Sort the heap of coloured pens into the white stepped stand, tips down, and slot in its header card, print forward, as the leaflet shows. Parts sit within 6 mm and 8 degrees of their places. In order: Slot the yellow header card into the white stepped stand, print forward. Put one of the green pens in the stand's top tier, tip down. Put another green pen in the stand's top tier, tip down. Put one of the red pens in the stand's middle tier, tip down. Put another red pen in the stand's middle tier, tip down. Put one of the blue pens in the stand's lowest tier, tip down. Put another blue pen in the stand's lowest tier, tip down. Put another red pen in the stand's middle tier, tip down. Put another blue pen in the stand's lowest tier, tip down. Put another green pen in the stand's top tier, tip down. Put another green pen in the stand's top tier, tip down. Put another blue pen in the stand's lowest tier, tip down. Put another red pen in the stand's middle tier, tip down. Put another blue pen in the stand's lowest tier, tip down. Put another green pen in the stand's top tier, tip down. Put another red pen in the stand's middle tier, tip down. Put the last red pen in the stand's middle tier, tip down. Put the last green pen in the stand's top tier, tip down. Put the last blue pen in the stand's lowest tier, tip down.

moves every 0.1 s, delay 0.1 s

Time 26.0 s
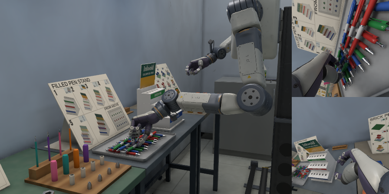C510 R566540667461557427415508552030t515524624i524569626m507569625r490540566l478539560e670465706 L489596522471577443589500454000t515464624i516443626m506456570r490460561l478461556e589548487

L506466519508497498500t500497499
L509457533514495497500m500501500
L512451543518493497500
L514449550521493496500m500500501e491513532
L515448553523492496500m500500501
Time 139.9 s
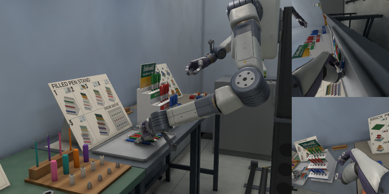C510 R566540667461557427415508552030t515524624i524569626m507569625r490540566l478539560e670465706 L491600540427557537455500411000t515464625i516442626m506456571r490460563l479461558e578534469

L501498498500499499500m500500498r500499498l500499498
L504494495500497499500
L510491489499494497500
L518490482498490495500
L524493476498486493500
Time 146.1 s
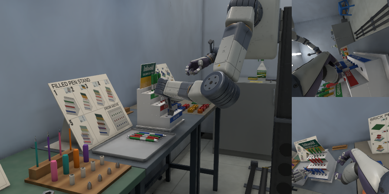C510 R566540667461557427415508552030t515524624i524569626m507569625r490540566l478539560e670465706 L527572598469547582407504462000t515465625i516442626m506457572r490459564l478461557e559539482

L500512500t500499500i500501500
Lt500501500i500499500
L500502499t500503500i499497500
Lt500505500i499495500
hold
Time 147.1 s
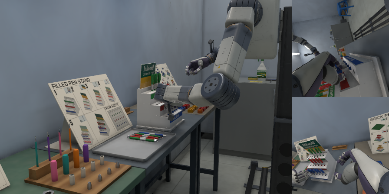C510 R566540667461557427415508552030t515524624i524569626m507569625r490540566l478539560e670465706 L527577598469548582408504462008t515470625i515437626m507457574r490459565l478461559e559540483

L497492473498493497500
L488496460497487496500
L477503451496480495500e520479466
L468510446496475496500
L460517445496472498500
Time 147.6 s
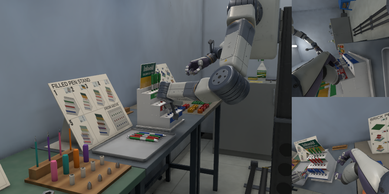C510 R566540667461557427415508552030t515524624i524569626m507569625r490540566l478539560e670465706 L523576583458553574415507447007t515469625i515438626m507457574r490459566l479461559e564532471

L457521445496472500500
L455523447496473501500
L459522452496476502500
L465522459496480502500
L475520469497486502500
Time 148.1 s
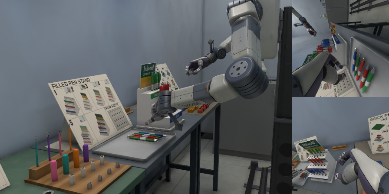C510 R566540667461557427415508552030t515524624i524569626m507569625r490540566l478539560e670465706 L501585556432558545446503416007t515469625i515438626m507457574r490459566l479461559e573527462

L484515480498492501500
L492509490499496501500
L497504496
hold
hold
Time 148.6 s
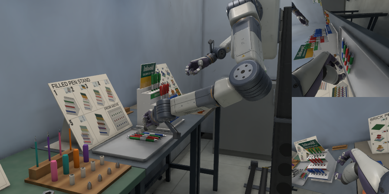C510 R566540667461557427415508552030t515524624i524569626m507569625r490540566l478539560e670465706 L493592547425557534459500409007t515469625i515438626m507457574r490459566l479461559e576529463

hold
L500507500
L500514501e506513511
L501516501e507514512
L500514500
L499510497
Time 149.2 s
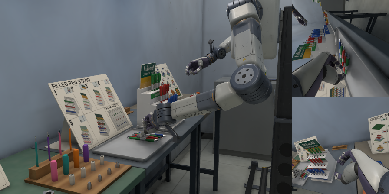C510 R566540667461557427415508552030t515524624i524569626m507569625r490540566l478539560e670465706 L494596547425557534459500409007t515469625i515438626m507457574r490459566l479461559e578532466

L498509495t500494500i501507500
L497506495
L498505496t500494499i500502499
L499502498t500498499i500503499
Lt501495498i501508497m500500499r500500499l500500499
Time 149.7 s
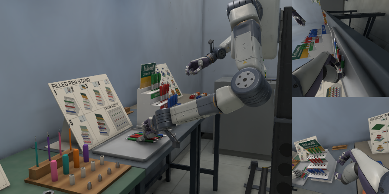C510 R566540667461557427415508552030t515524624i524569626m507569625r490540566l478539560e670465706 L493600545425557534459500409001t514465625i516442626m507457574r490459566l479461559e579535469

Lt501496499i501509498m500500497r500500497l500500498
Ll500500497
Lm500500497r500500497
Lt501495499m500500497l500499498
Lr499500498
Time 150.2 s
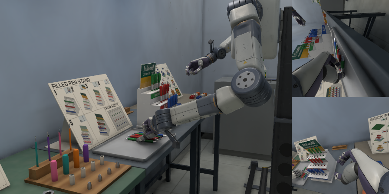C510 R566540667461557427415508552030t515524624i524569626m507569625r490540566l478539560e670465706 L493600545425557534459500409000t514465625i516443626m507456570r490459562l479461556e579535469

hold
L500501499
L501498498500499499500
L504494495500498498500
L510491489499495497500
L518490481499491496500
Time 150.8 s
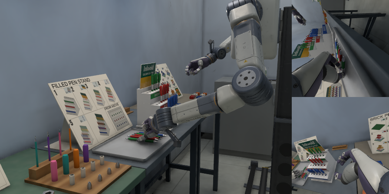C510 R566540667461557427415508552030t515524624i524569626m507569625r490540566l478539560e670465706 L494598544426559532460500408000t515465625i516444626m507456569r490459561l478460555e579534467

L524493476498489494500
L526497473497488491500
L520501478496490488500t500497499i500503499
L512503486496493483500t499500500i500499500
L503502494495496477500t500502500i500498500e439453485
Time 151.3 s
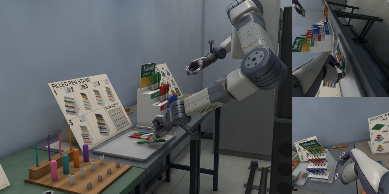C510 R566540667461557427415508552030t515524624i524569626m507569625r490540566l478539560e670465706 L504597532431570517477500403001t515466625i516444626m507456569r490459561l478460555e582519455

L497500497494498472500t500504500i499496500e438461496
L494499498493499468500t501506500i499493500m500500501r500500501l500500501
L493499499493499465500t500503500i499495500m500500502r500500502l500500502
L493499500492499463500t500500499m500501503
L492499501492500462500m500501503r500500502
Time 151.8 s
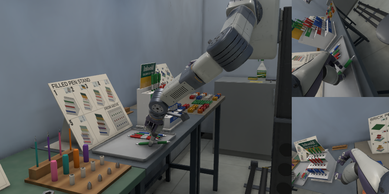C510 R566540667461557427415508552030t515524624i524569626m507569625r490540566l478539560e670465706 L504598530473596506480500402009t515471625i515437626m507456570r490459562l478460557e557506454

L492500502492500462500i500500499m500500502r500500502l501500502
L492501503493500462500m500500502r500500502
L493502503493500463500r500500502
L494502503493500467500m499500502l500501501
L495502502494501472500t500497501i500503501
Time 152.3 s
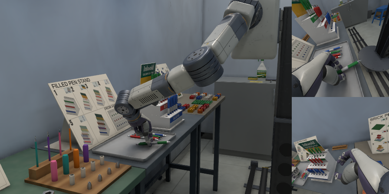C510 R566540667461557427415508552030t515524624i524569626m507569625r490540566l478539560e670465706 L503598530534594493480500402007t515469624i515437625m507457573r490459565l479460559e543519471

L497501502496501480500
L499501502498500488500t500496500i500505500
L500501501t500494500i501507500l501500500
Lt500494500i501506500
Lt500498499i500503499
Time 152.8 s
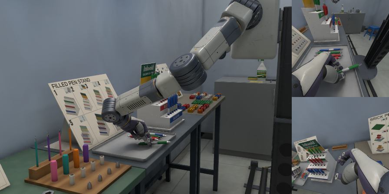C510 R566540667461557427415508552030t515524624i524569626m507569625r490540566l478539560e670465706 L502598531556582489480501402001t515465625i516442626m506457575r490459566l479461559e534524486

Lt501496498i501505497m500500498r500500499l500500499
Lm501500497r500500497l500500498
Lt501493498i501507498l501500497
Li500506499m500500497r500500497
L500495500t500494499i501505499m500500497l500499498
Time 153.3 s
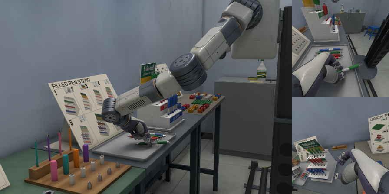C510 R566540667461557427415508552030t515524624i524569626m507569625r490540566l478539560e670465706 L502598531556582489480500402000t515465624i516443626m507457572r490460563l479461557e534524486

L500489501500501501500t500495499i501505499
L500477507504503504500t500496499
L501465515508505509500i500504499m500500501r500500501l501500501
L502452524513508515500
L503443532518511521500
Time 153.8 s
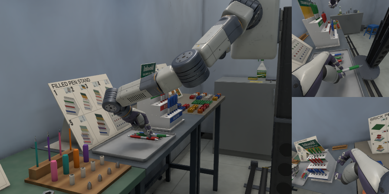C510 R566540667461557427415508552030t515524624i524569626m507569625r490540566l478539560e670465706 L502588535549587492475505403000t515465625i516443626m507457570r490460562l479460556e535521481

L503438538522514525500m500500501r500500501l500500501
L503437541523515526500e507487483
L503437543524516527500m500500501
L503440544525516528500
L503445546525516528500t501496499
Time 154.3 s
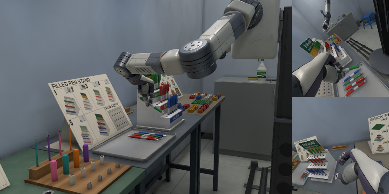C510 R566540667461557427415508552030t515524624i524569626m507569625r490540566l478539560e670465706 L502559555509598519446521418000t515465625i516443626m506457571r490460563l478460557e538513471

L504452550525516528500r500500501
L504462555525515528500
L504471560525515529500
L505479563525515528500
L505484562523515527500
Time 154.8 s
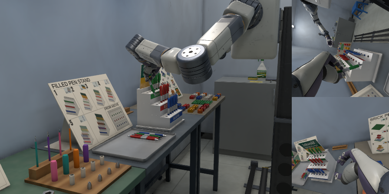C510 R566540667461557427415508552030t515524624i524569626m507569625r490540566l478539560e670465706 L503538583475576560418516445000t515465625i516443626m506457571r490460564l479460557e537517476

L505491556520513523500
L504496548516510518500
L502502533511506512500
L501504520506503507500e502513517
L501504509
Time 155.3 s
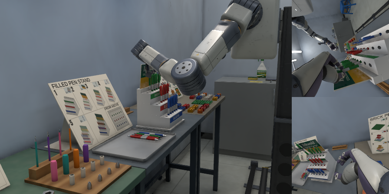C510 R566540667461557427415508552030t515524624i524569626m507569625r490540566l478539560e670465706 L504534607468548582407501463000t515465625i516443626m506457571r490460564l479460557e535529492

hold
L500500500500500500500
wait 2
L500505500500499499500
L500509499501499498500
L501514499501499498500
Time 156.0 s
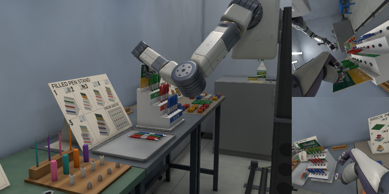C510 R566540667461557427415508552030t515524624i524569626m507569625r490540566l478539560e670465706 L505535608468546583407500464000t515465625i516443626m506457571r490460564l479460557e535531494

L500516500
L500522502498500499500
L499527502496500498500
L499525502
L499519500t500497499i500503499
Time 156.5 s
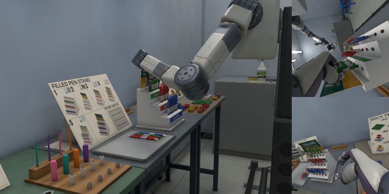C510 R566540667461557427415508552030t515524624i524569626m507569625r490540566l478539560e670465706 L505544609469548582407503463000t515465625i516443626m506457571r490460564l479460557e538533495

L500511500t500499500i500501500
L500506500t500501500i500499500
Lt500503500i500497500
L500501500t500505500i499495500
Li499494499m500500501r500500501l500500501
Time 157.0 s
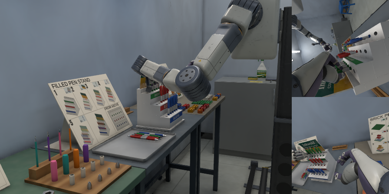C510 R566540667461557427415508552030t515524624i524569626m507569625r490540566l478539560e670465706 L504550609469549581407503463002t515467625i516442626m506457572r490460564l479460557e539535496

Lt500501500i499497500m500500502
Lr500500501l500500501
L501498498i500501500r500500501
L502495494i500501499m500500501l501500501
L503495486500498499500
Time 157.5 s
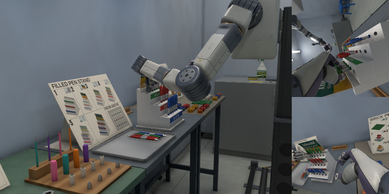C510 R566540667461557427415508552030t515524624i524569626m507569625r490540566l478539560e670465706 L505550609469550581407503463007t515469625i515437626m507457573r490460565l478460559e539535495

L502498476500494498500
L499506466500489498500l500501500
L495516456501484497500
L492528449501480496500e540495458
L490538448500477496500e544496463
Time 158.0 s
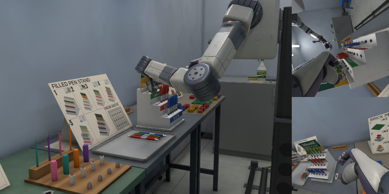C510 R566540667461557427415508552030t515524624i524569626m507569625r490540566l478539560e670465706 L504551596460550576413505451007t515469625i515438625m507457574r490460566l479461559e547532482

L489545449498476497500e543496470
L489550451496476498500e539497476
L490551453495478500500e535499483
L491552454494480501500e532501489
L493547458494483501500e528503495
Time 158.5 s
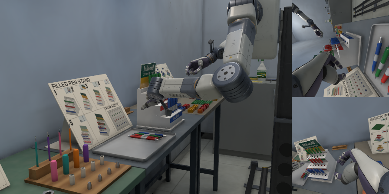C510 R566540667461557427415508552030t515524624i524569626m507569625r490540566l478539560e670465706 L498573570437555554439507421007t515469625i515438625m507457574r490460566l479461559e566531468

L494541464495486501500
L495529474497490500500
L497519483498494500500
L498510491
hold
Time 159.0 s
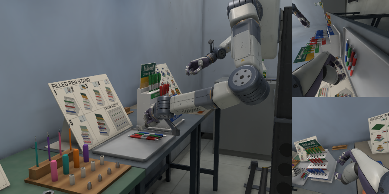C510 R566540667461557427415508552030t515524624i524569626m507569625r490540566l478539560e670465706 L495591554427557536456501410007t515469625i515438625m507457574r490460566l479461559e577533467

L500500499
hold
hold
L499508501500499500500
L499516502500498500500
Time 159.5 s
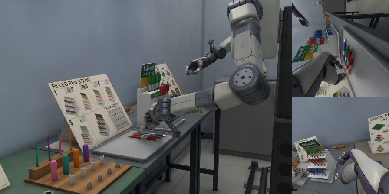C510 R566540667461557427415508552030t515524624i524569626m507569625r490540566l478539560e670465706 L494592552426558535457500410007t515469625i515438625m507457574r490460566l479461559e577533467

L499518502
L499514501
L499510498
L498508496t500494499i500504500
L498505495
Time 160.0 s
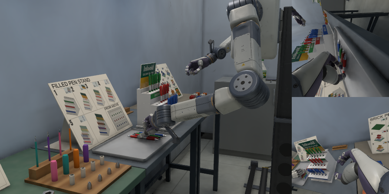C510 R566540667461557427415508552030t515524624i524569626m507569625r490540566l478539560e670465706 L494598553426557534458500409007t515469625i515438625m507457574r490460566l479461559e579537472

L498504496t500494500i500504500
Lt500496500i500504500
Lt500499499i500503499
Lt501498498i501505498m500500498r500500498l500499498
Lt501496499i501506498m500500497r500500497
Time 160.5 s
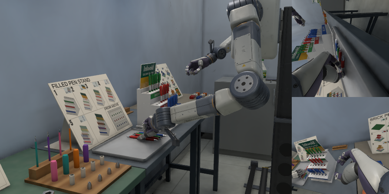C510 R566540667461557427415508552030t515524624i524569626m507569625r490540566l478539560e670465706 L493600551426557534458500409000t515464625i516441626m507457574r490460566l479461559e579538472

Lt501495499i501506499m500500497l501500497
Lm500500497r500500497l501500498
L500502499m500500497r500499498
Lr500499498l500499499
L500500500
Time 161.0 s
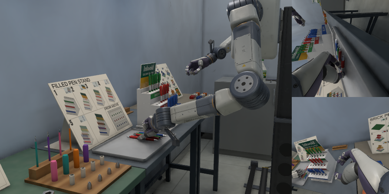C510 R566540667461557427415508552030t515524624i524569626m507569625r490540566l478539560e670465706 L493600551426557534458500409000t515464624i516442626m507456569r490459562l479460556e579538472

L502498498500498499500
L505494497499496499500
L514491493499492497500
L525490489498486495500
L531493486498483494500e511472472
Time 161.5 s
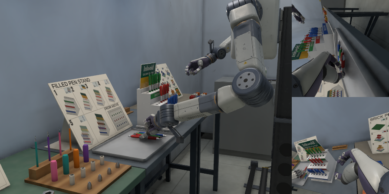C510 R566540667461557427415508552030t515524624i524569626m507569625r490540566l478539560e670465706 L497598549425560528466500406000t515464624i516442626m507456569r490459561l479460555e580535469

L528495490500485495500e524489487
L524499492500487495500e545509507
L520501492499488493500t500497499i500504499
L515502492498490487500t500499500i500501500
L509502493498493481500t500501500i500499500
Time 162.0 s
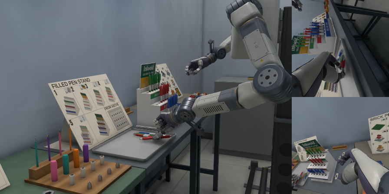C510 R566540667461557427415508552030t515524624i524569626m507569625r490540566l478539560e670465706 L509597543428569509489501401000t515464624i516442626m507456569r490459561l479460555e595531465

L501502496497496473500t500503500i500497500
L494501499497498467500t500504500i500496500
L491499500497500463500e445505502
L491499500498500462500m500500502r500500502l500500501e438501503
L492499500498500461500l500500502
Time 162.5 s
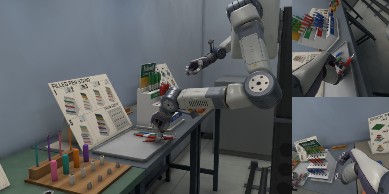C510 R566540667461557427415508552030t515524624i524569626m507569625r490540566l478539560e670465706 L510598542469595502494500400006t515468624i516438626m507456569r490459561l479460555e589537471

L492500501498500461500i499500499m500500502
L492500501497500461500m500500502r500500502l500500502
L492501500497500461500m500500502r500500502
L492501500498500465500m499500502
L494502501499500471500t500495500i500504500m499500502r500501502l501501502
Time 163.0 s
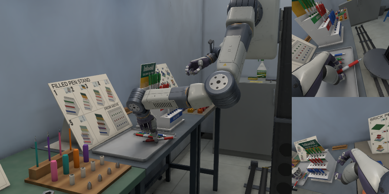C510 R566540667461557427415508552030t515524624i524569626m507569625r490540566l478539560e670465706 L509598542533594498494500400006t515469624i515438625m507456572r490459564l478460558e560538480

L496501501499500479500
L498501500499501487500t500495500i500504500
L499500500499501494500t500495500i501505500
Lt500497499i500503499
Lt501496498i501504498m500500498r500500498l500500498
